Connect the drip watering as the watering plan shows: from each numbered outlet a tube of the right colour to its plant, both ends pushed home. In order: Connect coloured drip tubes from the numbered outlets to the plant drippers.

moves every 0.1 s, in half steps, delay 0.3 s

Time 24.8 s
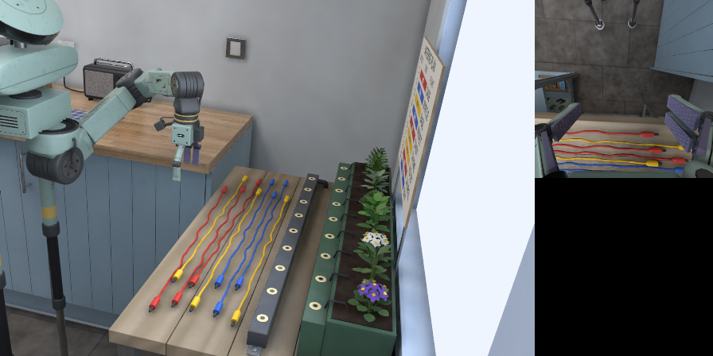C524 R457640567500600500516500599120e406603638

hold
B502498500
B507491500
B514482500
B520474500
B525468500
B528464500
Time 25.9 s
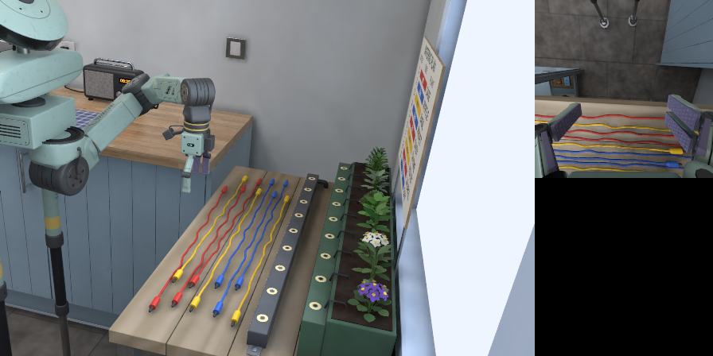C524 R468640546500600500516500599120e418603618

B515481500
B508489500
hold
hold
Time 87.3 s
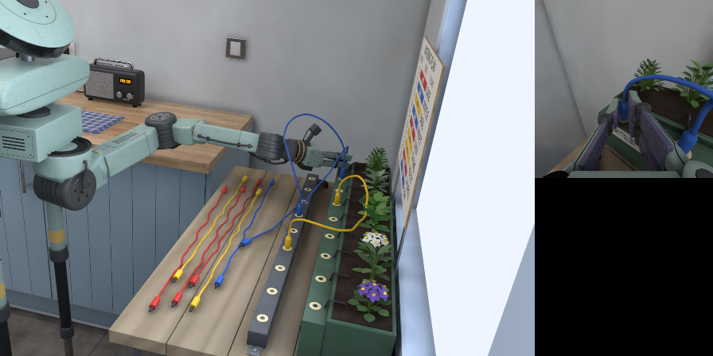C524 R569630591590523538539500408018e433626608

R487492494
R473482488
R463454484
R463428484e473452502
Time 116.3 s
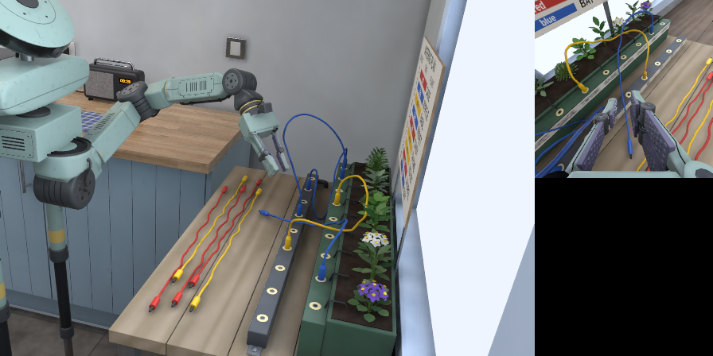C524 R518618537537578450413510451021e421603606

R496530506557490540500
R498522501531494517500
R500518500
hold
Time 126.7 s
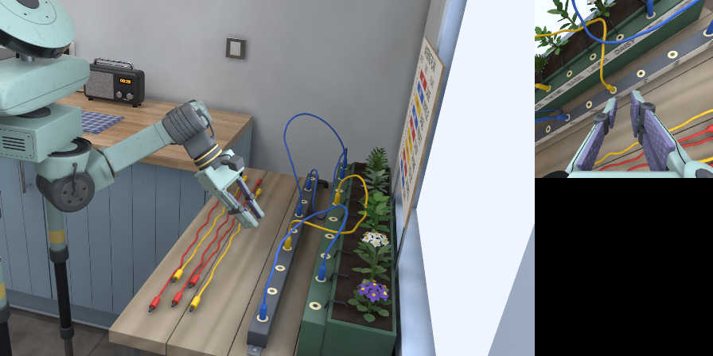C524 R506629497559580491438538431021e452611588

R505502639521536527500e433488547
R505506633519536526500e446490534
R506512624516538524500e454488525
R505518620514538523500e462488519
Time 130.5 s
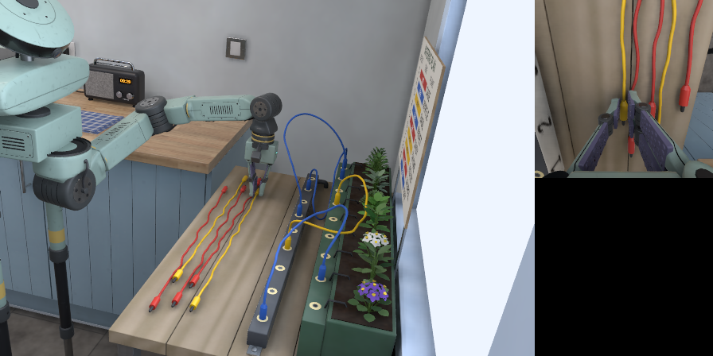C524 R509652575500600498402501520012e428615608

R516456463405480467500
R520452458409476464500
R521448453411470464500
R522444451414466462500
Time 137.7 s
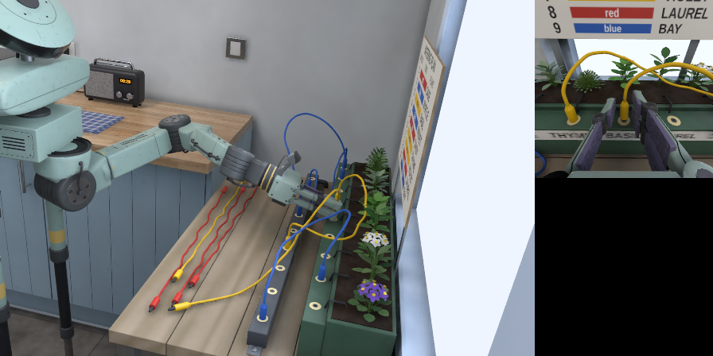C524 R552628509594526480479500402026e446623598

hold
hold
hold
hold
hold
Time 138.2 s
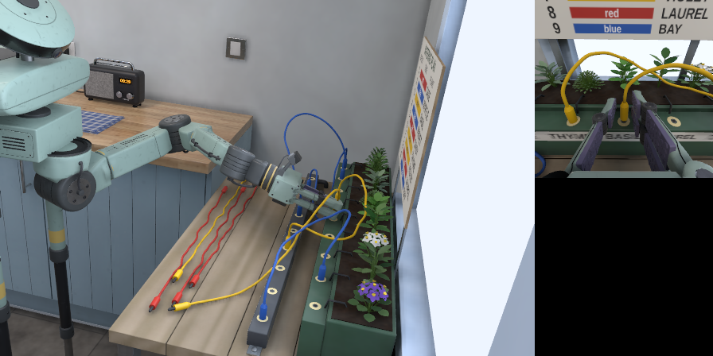C524 R552628509594526480479500402019e447623598

hold
hold
hold
hold
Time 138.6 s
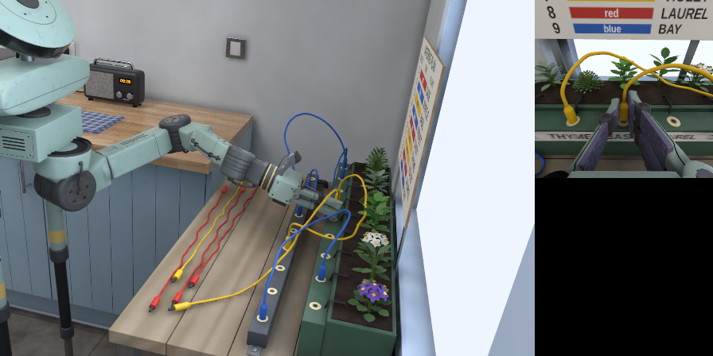C524 R552628509594526480479500402011e447623598

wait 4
R499500503
R498502501
R498508501
R498516501
R498520501
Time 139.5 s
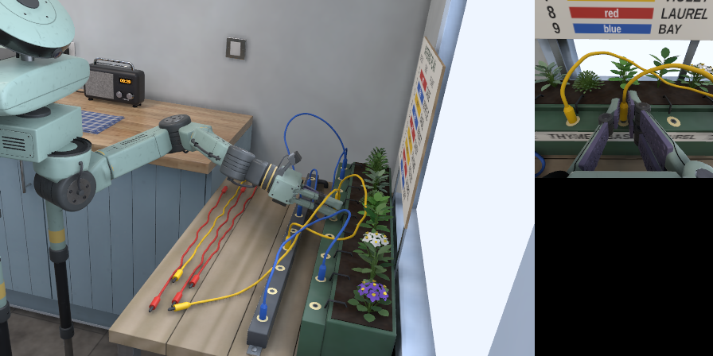C524 R552628509594526479479500402011e447624598

R499522503501500504500
R499524503
R501526502
hold
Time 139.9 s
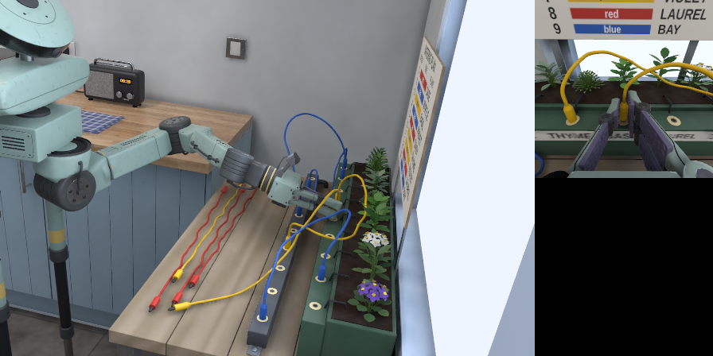C524 R552629509595524480479500402011e447625598

hold
R501510502
R500502500
R498500501
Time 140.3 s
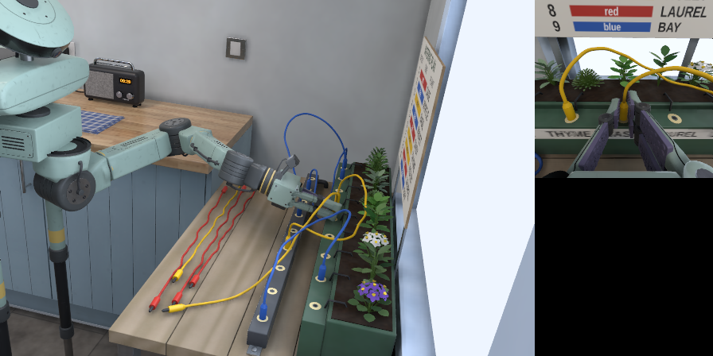C524 R552630509595524479479500402011e447626598

hold
hold
R498500501501500502510
hold
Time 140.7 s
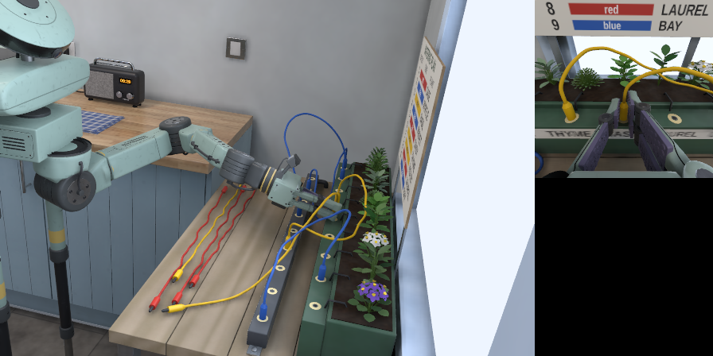C524 R552630509594526480479500402011e447625598

hold
R500500500
R492496502
R475486506
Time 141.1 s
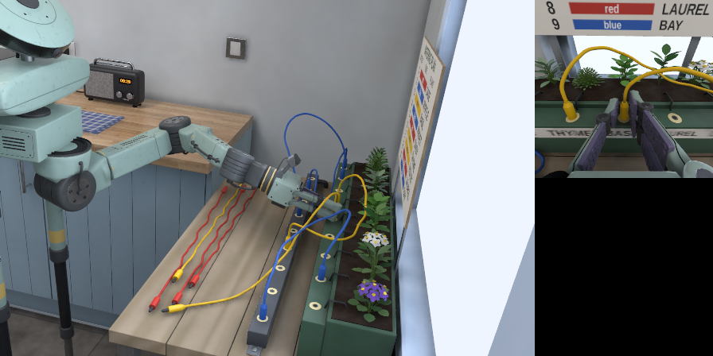C524 R552629509594526480479500402021e446624598

R463464508
R459436509
R468414506
R484400503
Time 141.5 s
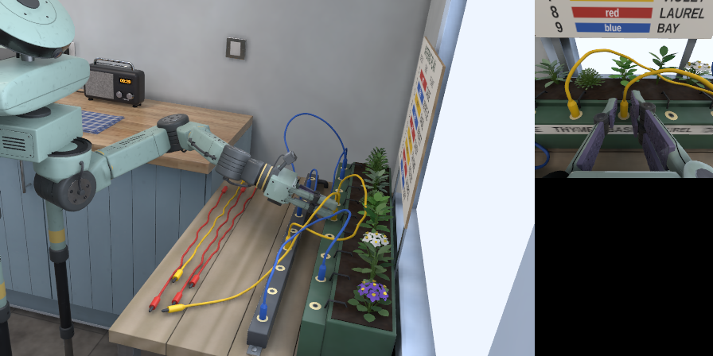C524 R547626511594526480479500402021e443622600

R489408491497496505500
R477424474492494513500e517458467
R458452453487490525500e537476459
R442480439482486535500e558488444
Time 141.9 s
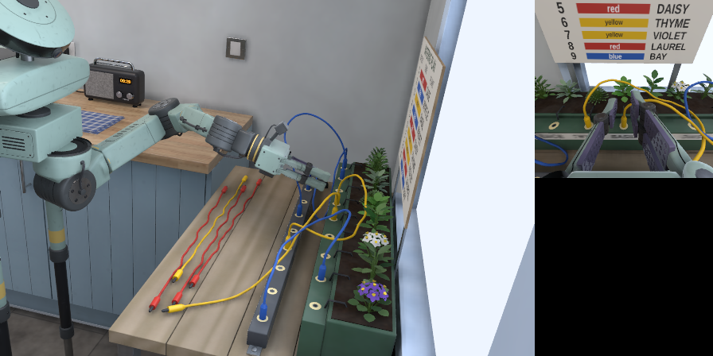C524 R542606511594528480480499402021e439609599

R429500424480484542500e572498429
R417510413479482547500e571488414
R411516407480480548500e552464408
R400522398481478552500e543452398
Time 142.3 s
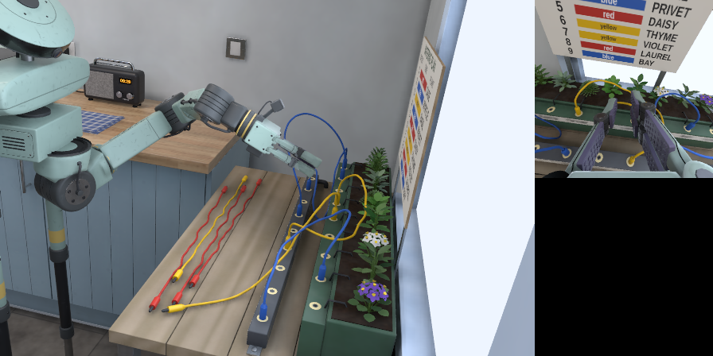C524 R530600498586547483491483402021e450606587

R397530396484476554500e537456392
R399538394486474555500e533464388
R399542396488472554500e528474386
R404544405492470553500e524486391
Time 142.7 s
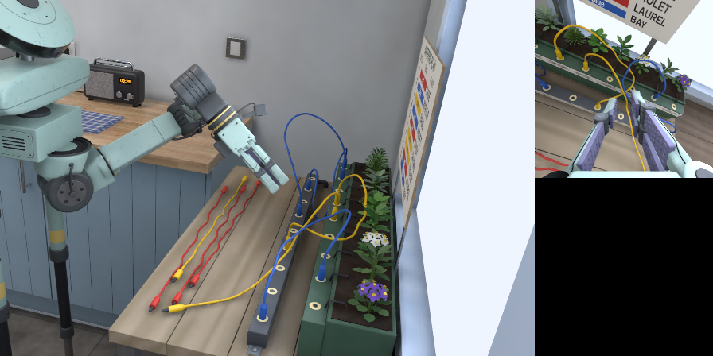C524 R509605477566574487515470406021e460598566

R411546411493468551500e522496398
R422546422496468545500e519504410
R435546435499468542500e517512421
R447544446500468540500e513518435
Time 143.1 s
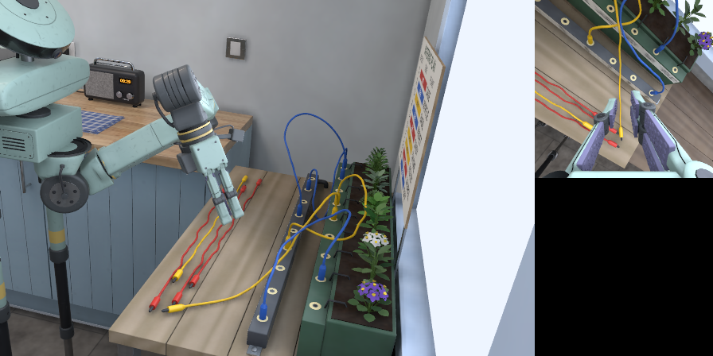C524 R488614456535593492546476415021e466594543

R463540464503468535500
R485534486504474526500
R497530497504482518500
R500524500
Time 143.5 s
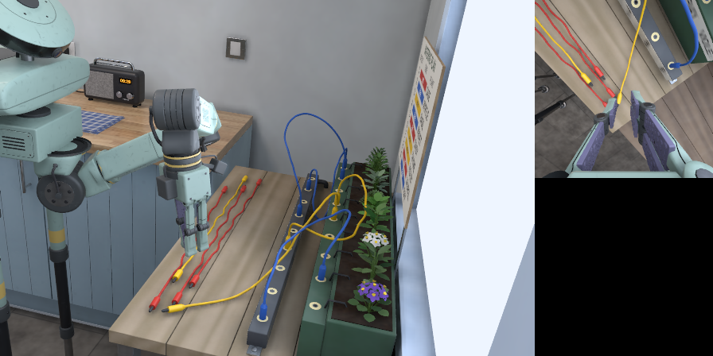C524 R477623444508600498570493429021e468598529

R501514502
R501506502
hold
hold
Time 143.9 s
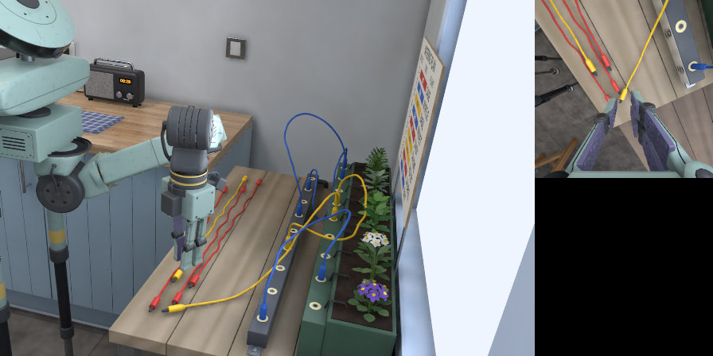C524 R476628444500600500576500435021e470601528

R500500500500498500500
hold
R500500500500500500500
R502500499500506500491
R504500501500514500500
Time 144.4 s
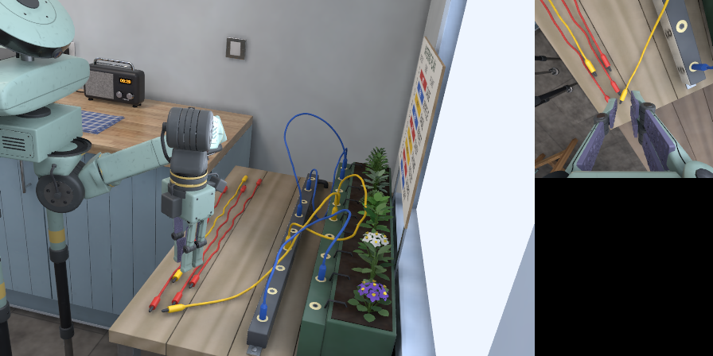C524 R476629444500600500576500436021e470601528

R509500501500522500500
R513500502500528500500e502506499
R516508503500534500500e504508501
R516518503500536500500
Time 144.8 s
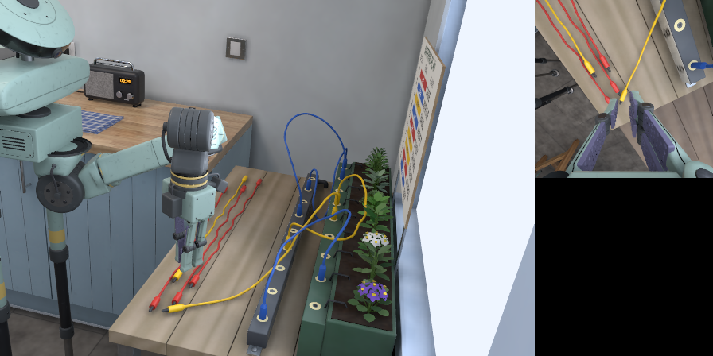C524 R477628444500600500572500430012e471602527

R513532502500532500500
R511546503500526500500
R509554501500518500500
R504558501e509524514
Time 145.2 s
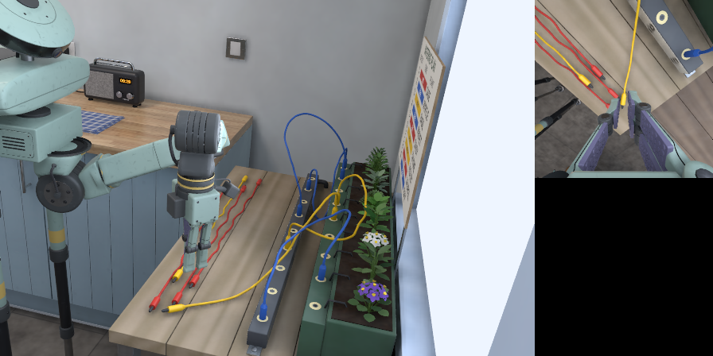C524 R480631445500600500552500415012e472606528

R500558500e500502521
R500554500e498496520
R500548500e502508514
R500540500e505516509
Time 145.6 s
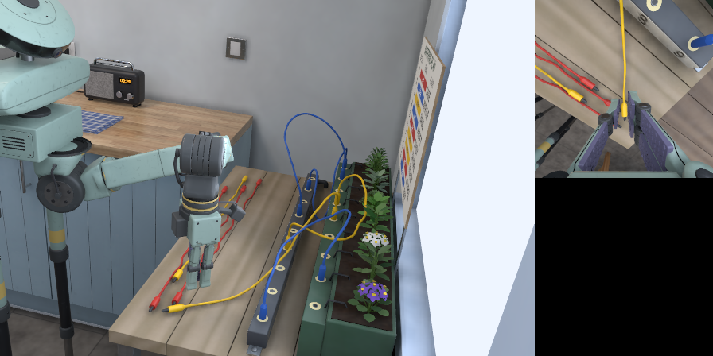C524 R481643445500600500543500410012e474611531

R500524500
hold
R500502500500500500510
hold
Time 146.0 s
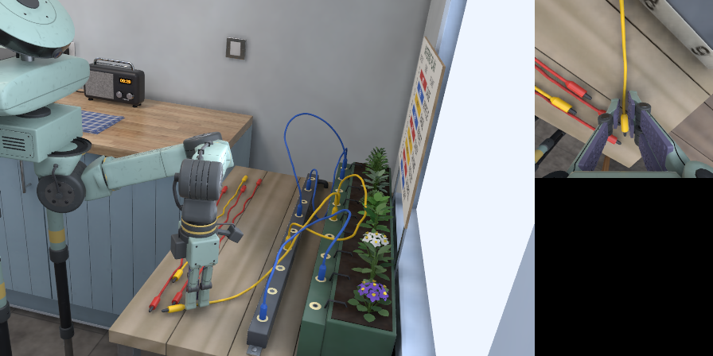C524 R481653445500600500543500410012e475613533

R500500500
hold
R495500497500498500500
R484500490500496500500
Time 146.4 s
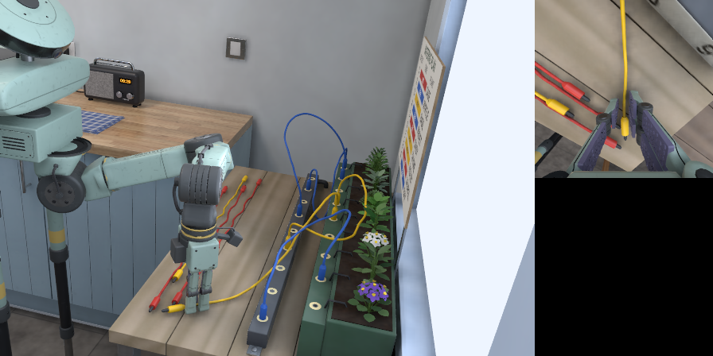C524 R481653445500600500543500410022e475613533

R476500485500494500500
R474500485500494500500
R480502490500494500500
R487504494
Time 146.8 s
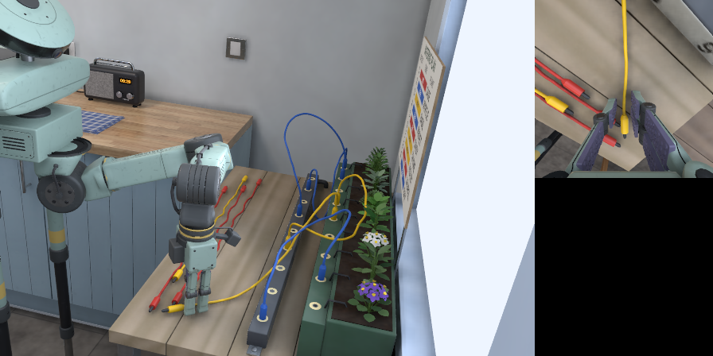C524 R479653444500600500545500411022e475612531

hold
hold
R500504500500502500478
hold
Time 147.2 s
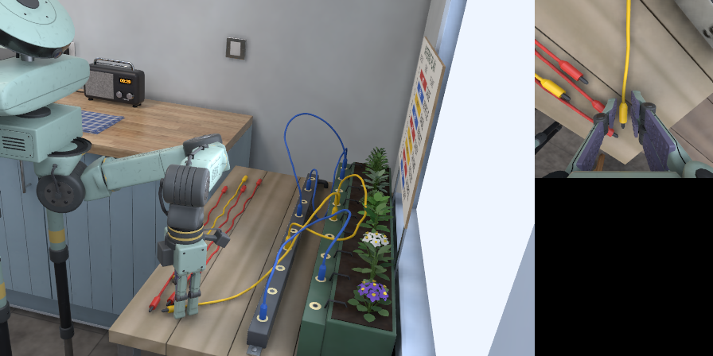C524 R476653442500600500548500412022e475612530

hold
hold
hold
hold
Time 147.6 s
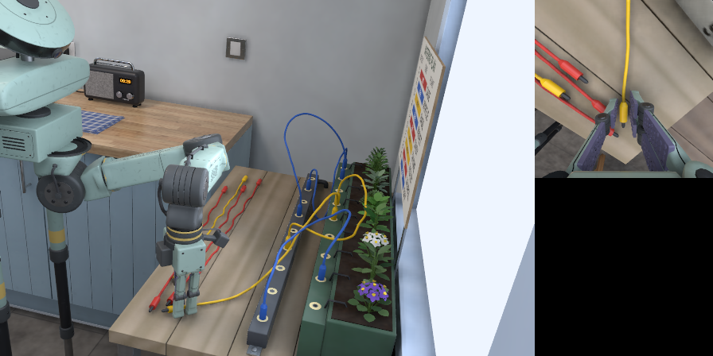C524 R476653442500600500547500412012e475612530

hold
hold
hold
hold
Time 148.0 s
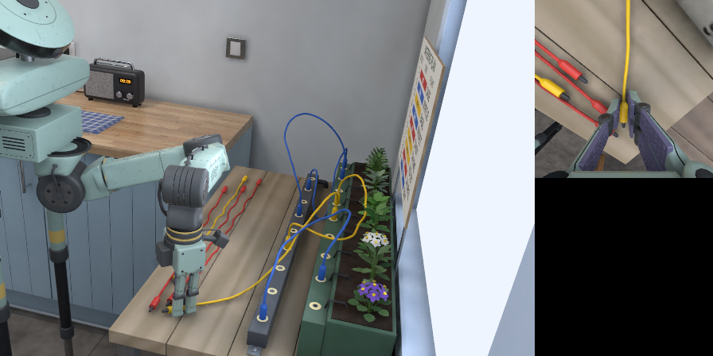C524 R476653442500600500547500412011e475612530

R500490500
R503476503
R511462520501504491500e490472516
R519452540503506482500e486462534
R527444558502510474500e481460552
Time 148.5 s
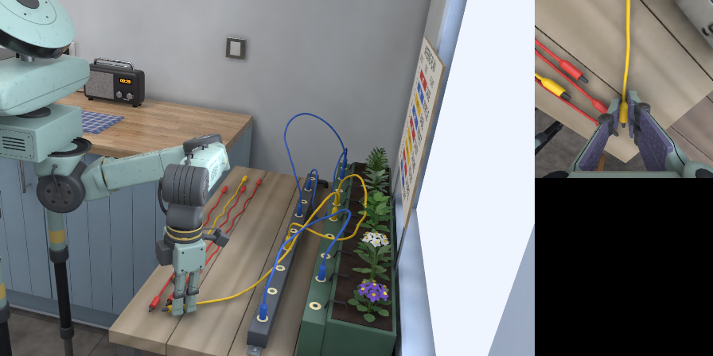C524 R476651442500600500547500412011e474611530

R536440572503512470500e477460566
R543440583505514463500e471460579
R546442592506514460500e467466586
R550448604508514460500e462478596
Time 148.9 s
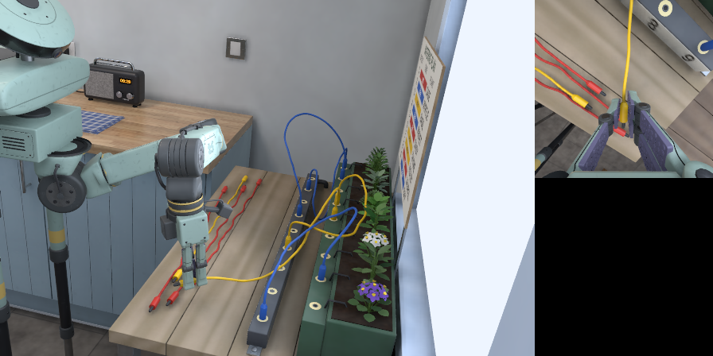C524 R482640454518598500541493409011e470603541

R555456613509512457500e456490605
R559470620511512456500e451504615
R561482625511510456500e446518618
R561492625512508458500e441534618
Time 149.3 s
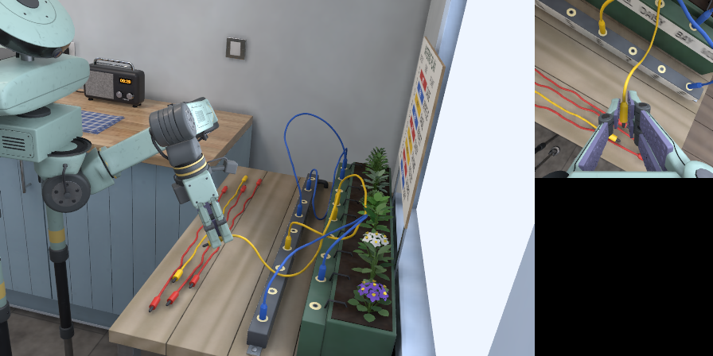C524 R492628476547588502528487405011e462598562

R563496629512508458500e429546619
R561498630512508458500e421556614
R559496626512508458500e416566605
R558498622511506461500e412572593
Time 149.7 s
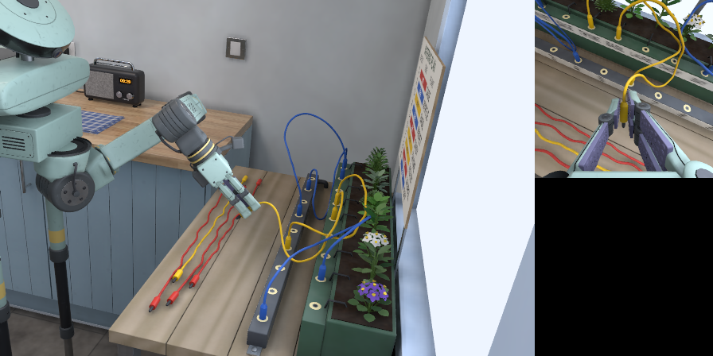C524 R506626503572569504516488402011e449605588

R554498617511506463500e410574579
R549498608509506463500e414580565
R546498597508508466500e420580551
R547502586509508470500e434578536
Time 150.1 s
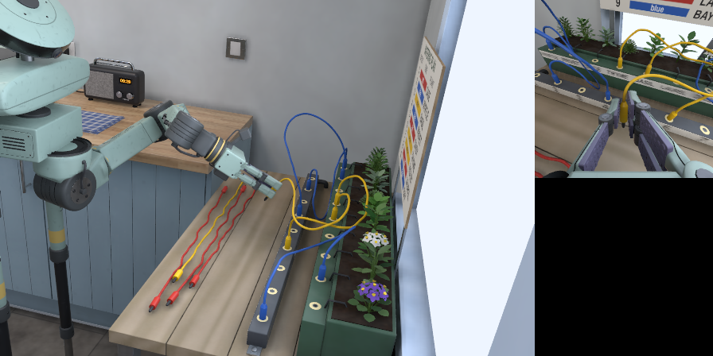C524 R518625530589545504508493401011e430620608

R547508573508506472500e452574522
R554518563505504477500e471568514
R558528551503504484500e489564504
R550536526
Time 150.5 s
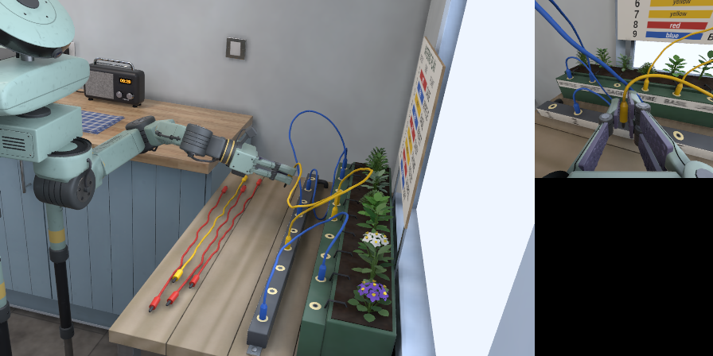C524 R528625548597523502502498400011e416636616

R538538507
R520534498500500500500
R506524498
R500514500
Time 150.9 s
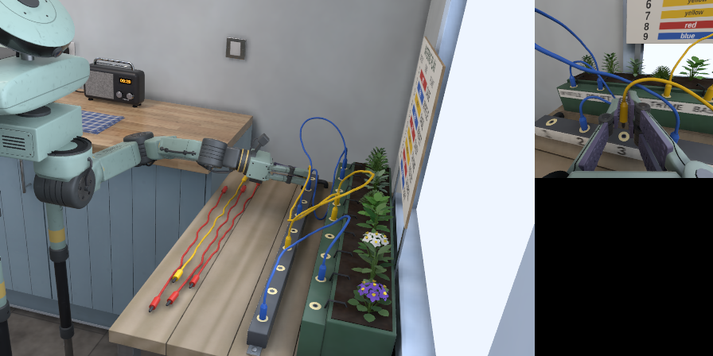C524 R539632555599516500500500400011e416647616

hold
hold
R500500500
hold
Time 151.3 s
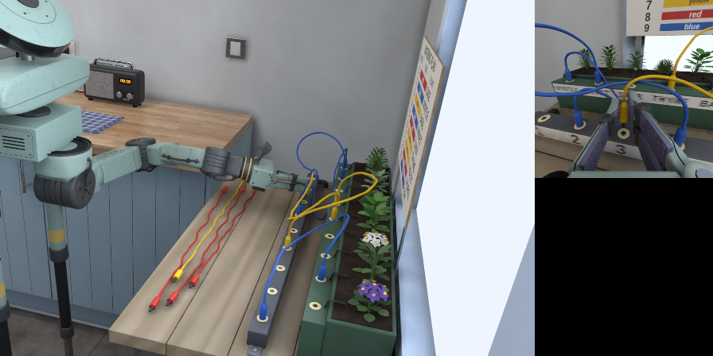C524 R540636555599516500500500400011e416649616

hold
hold
hold
hold
